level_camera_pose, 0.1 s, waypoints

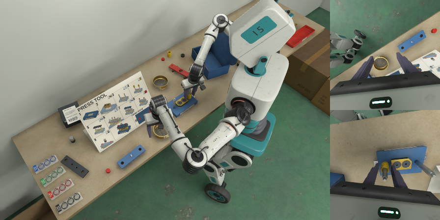R 159 1316 1046, -6 99 12, -91 0 -42, 45. L -26 1194 699, -1 100 0, -96 -1 -27, 86. Base. Camera 2172, 0 82 58, 100 0 0
R540829511494599512409500458045 L493798425499600500404499473086 B500500500

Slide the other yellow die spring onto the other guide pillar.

R540824511494599512409500458045 L493799425499600501404500474086
